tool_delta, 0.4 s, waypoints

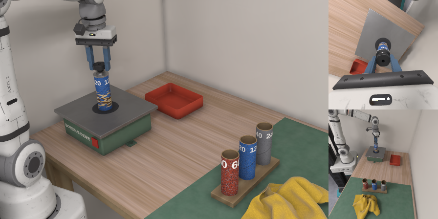R -223 540 1229, -1 100 0, -97 -1 23, 38. Camera 773, -3 50 87, 100 6 0

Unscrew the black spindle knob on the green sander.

R500500500500500435489
